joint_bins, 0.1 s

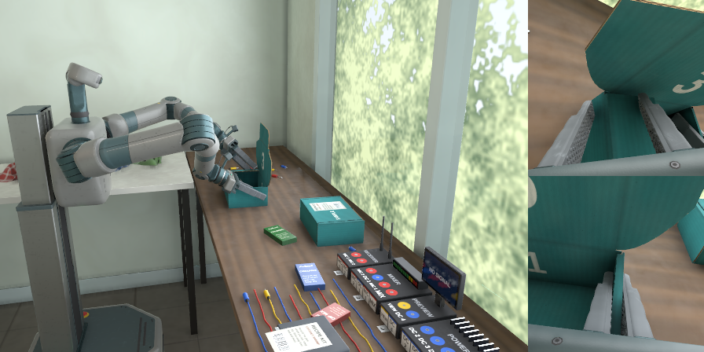R joints 109 22 -129 120 -153 75 -57, 719 -111 44, 87 -2 -49, -3 -100 0, 10. L joints 102 46 -109 112 56 -32 102, 722 111 90, 62 -53 -58, -2 -75 66, 62. Torso joints 599. Base. Camera 388 -1771 655, 19 94 -30, 98 -20 -1

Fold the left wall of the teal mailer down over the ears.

128 128 128 128 128 128 128 18 128 127 128 129 126 125 129 117 129 128 128 128
